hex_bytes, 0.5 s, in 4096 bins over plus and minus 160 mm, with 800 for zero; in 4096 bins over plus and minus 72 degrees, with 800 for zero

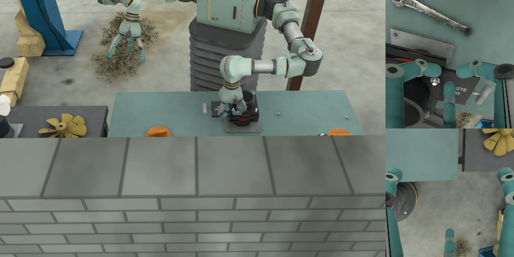R -291 906 1304, -21 94 -26, -87 -6 48, 142, tips 0 -82 147, 71 41 147, -71 41 147. L 142 1016 1041, 0 100 0, -70 0 -72, 24, tips 0 19 132, 18 -12 133, -17 -10 133. Base. Camera 1979, 0 73 69, 100 1 0

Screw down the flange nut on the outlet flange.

7F77FE7F68008008000008008008008008008008008008007BD6B37FF800800800D8C8008008007FE8047FE8008008008027FC7FE
